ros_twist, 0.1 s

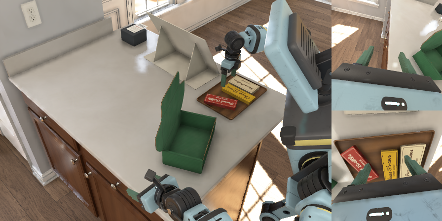R 423 -415 76, 0 0 -100, -28 -96 0, 94. L 551 347 164, 77 -40 -50, -46 -89 0, 70. Base. Camera 283 851 969, 26 -70 -66, -94 -34 0

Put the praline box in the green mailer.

right_twist: {linear: {x: 0.000, y: 0.000, z: 0.000}, angular: {x: 0.00, y: 0.00, z: 0.00}}
right_gripper: {position: 0.094}
left_twist: {linear: {x: 0.000, y: 0.000, z: 0.000}, angular: {x: 0.00, y: 0.00, z: 0.00}}
left_gripper: {position: 0.070}
cmd_vel: {linear: {x: -0.006, y: -0.002}, angular: {z: -0.05}}
